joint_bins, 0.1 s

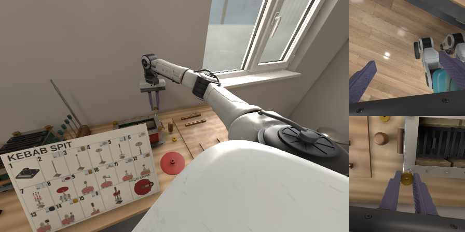R joints 84 46 -70 51 -102 100 -140, 572 -458 172, -1 1 -100, 61 79 0, 23. L joints 12 127 26 129 -38 92 -135, 248 279 365, 0 0 -100, 0 -100 0, 128. Torso joints 339. Base. Head -52 38. Camera 123 -68 561, 49 -62 -61, -79 -61 0

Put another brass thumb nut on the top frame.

128 124 127 121 127 126 122 0 128 128 128 128 128 128 128 255 128 128 128 128 128 128
